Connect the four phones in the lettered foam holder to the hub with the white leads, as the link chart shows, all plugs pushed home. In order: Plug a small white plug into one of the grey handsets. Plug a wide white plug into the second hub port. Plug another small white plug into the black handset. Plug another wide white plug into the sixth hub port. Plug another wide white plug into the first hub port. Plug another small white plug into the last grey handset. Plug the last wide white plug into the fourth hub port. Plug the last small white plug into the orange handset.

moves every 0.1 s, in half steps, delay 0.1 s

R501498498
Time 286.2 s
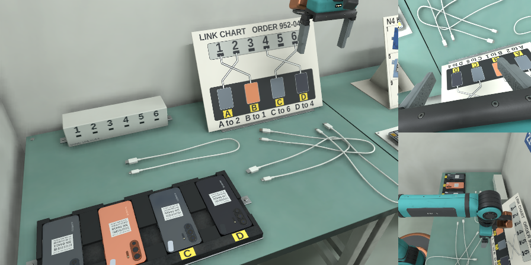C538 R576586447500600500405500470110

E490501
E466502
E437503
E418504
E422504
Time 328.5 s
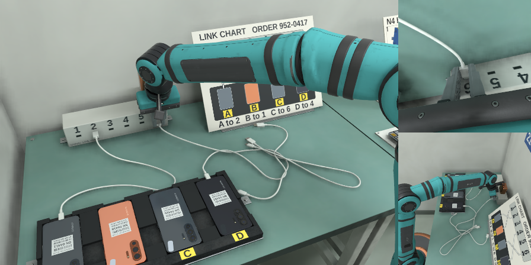C538 R466643444490596528406500466015

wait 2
R497498508
R498498512
R496498516
R496498518
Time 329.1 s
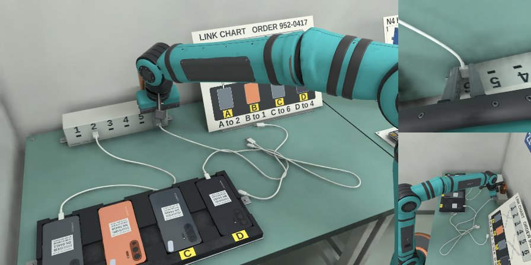C538 R466643445490596527406500466015

hold
hold
R499498504
R500498500
hold
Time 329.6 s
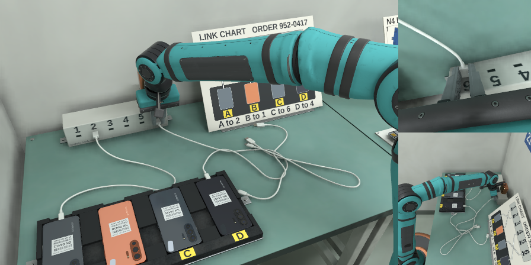C538 R466643446490596527406500465015

hold
R502498501
hold
R502498501
hold
R501498503
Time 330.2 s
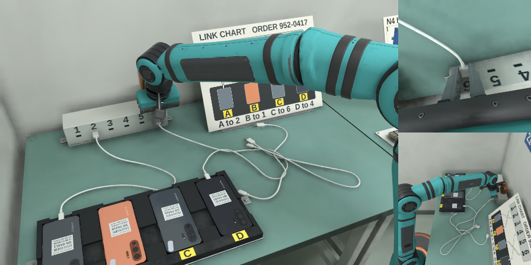C538 R466643446490595528406500465015

R501498504
R499498508
R498498512
hold
R496498511
R497498509
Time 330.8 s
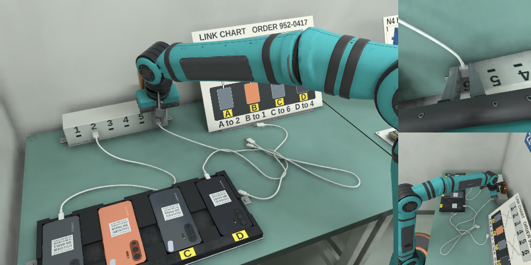C538 R466643446490596527406500465015

R499498504
R500498500
hold
hold
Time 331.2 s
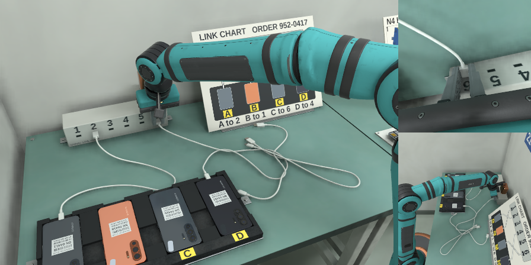C538 R466643446490596527406500465015

R501498503
hold
hold
R501498503502500501510
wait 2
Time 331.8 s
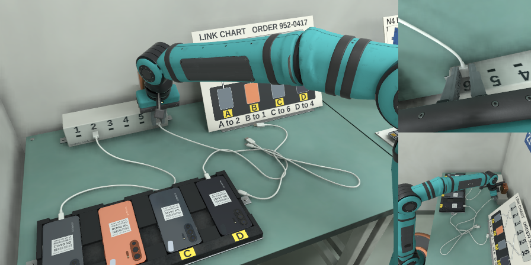C538 R466643446490596528406500465025

hold
R507482494
R511458487
R538438478500498500509
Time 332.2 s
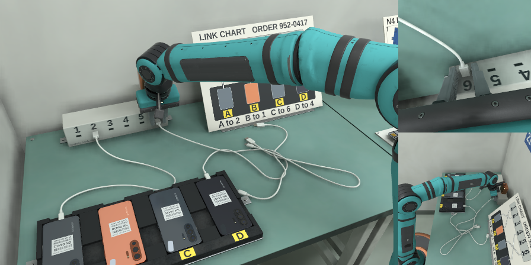C538 R466643446490595528406500465025

R578430467500494500500
R618442463500490500500
R646464465500486500500
R659484468500482500500
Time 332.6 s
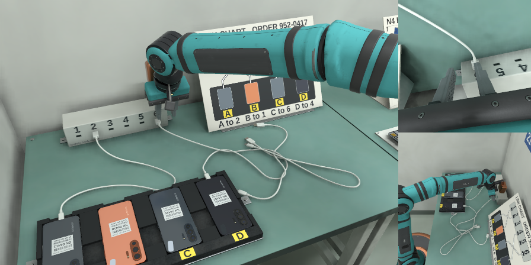C538 R476634442489595528407500463034

R666498472498478499500
R666502472498478499500
R668502471498476499500
R667504471500478500500
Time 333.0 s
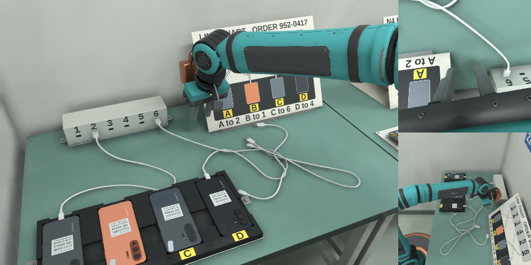C538 R501632437486595526412500453034

R664506472500478500500
R642516475500482500500
R606530481499488497500
R565534487500494497500
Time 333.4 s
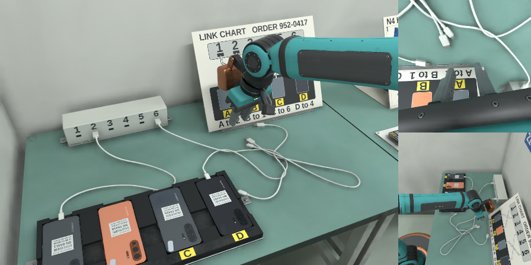C538 R527634433482595524418499442034

R532524494
hold
hold
hold
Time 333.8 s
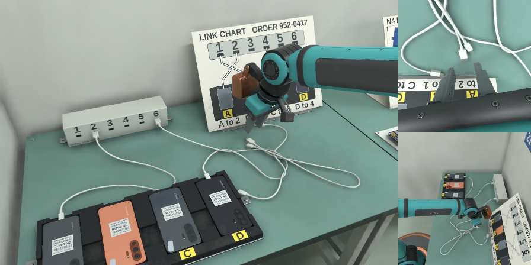C538 R535638431482596523420500440034

hold
R494514508500502500488
R487532518
R482552521500504500500
R483558520502504501500
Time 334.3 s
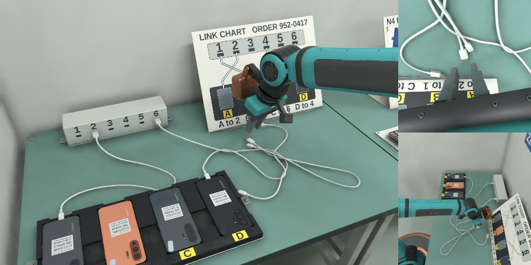C538 R535640433483596523420500441022

R489552512
R497540505
R501524498
R503512495
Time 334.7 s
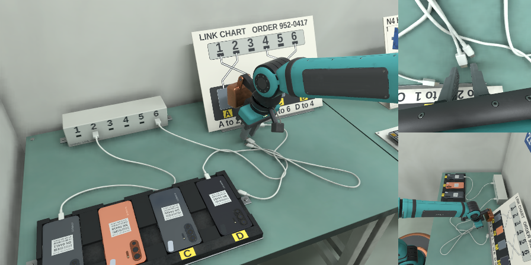C538 R532649435483596524419500442022

R509502487
R513500482
R515498479
R515498479
